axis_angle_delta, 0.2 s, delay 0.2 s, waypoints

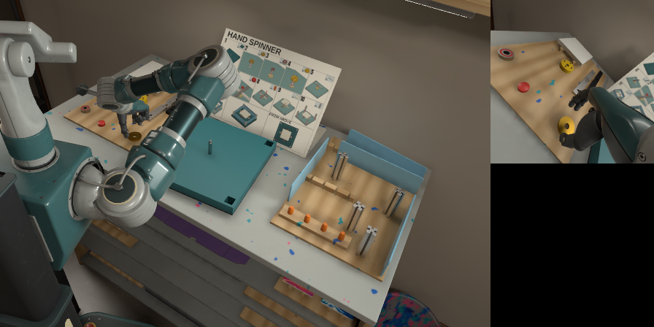R 507 38 900, 0 1 -100, 100 -7 0, 55, tips 15 12 124, 23 82 125, 6 82 125, -10 40 66, -22 39 60. Base. Camera -406 -443 1708, 72 9 -68, 20 -98 9

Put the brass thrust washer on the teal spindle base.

position: -0.4 -0.6 -0.7; gripper: 5.4; thumb: 0.0 -0.1 0.0; index: 0.0 0.0 0.0; middle: 0.0 0.0 0.0; ring: 0.0 0.0 0.0; little: 0.1 0.0 -0.1
base: 0.0 -0.1 -0.1
